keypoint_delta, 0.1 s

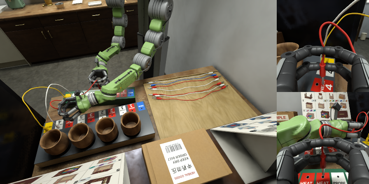R -250 521 522, 6 3 -100, -100 -1 -6, 0, tips 18 -5 129, 18 5 129, -18 11 128, -18 -11 128. L -399 523 345, -91 7 -42, -42 1 91, 0, tips 19 5 130, 18 -5 130, -18 -11 128, -18 11 127. Base. Camera 1544, -3 75 66, 100 4 0

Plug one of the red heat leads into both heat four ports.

R500500496501500500501500500t500522481i500467467m500467472r500532473 L492501499501498499501498499t500477480i500533467m500533472r500468473 B500500500
